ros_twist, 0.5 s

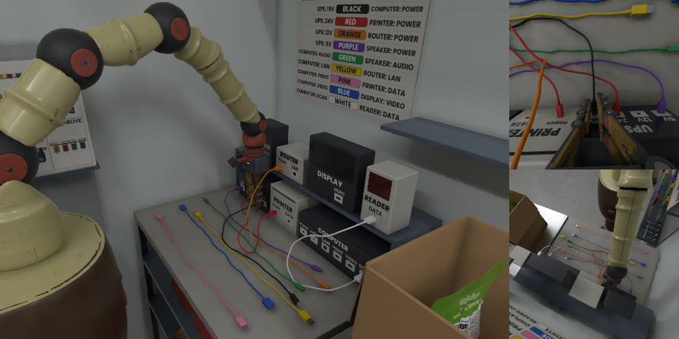R 703 194 55, 5 0 -100, 0 100 0, 11. Base. Camera 85 -756 660, 50 77 -40, 84 -54 0

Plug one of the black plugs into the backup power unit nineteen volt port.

twist: {linear: {x: 0.005, y: 0.000, z: -0.001}, angular: {x: 0.00, y: 0.00, z: 0.00}}
gripper: {position: 0.000}
cmd_vel: {linear: {x: -0.001, y: 0.000}, angular: {z: 0.002}}
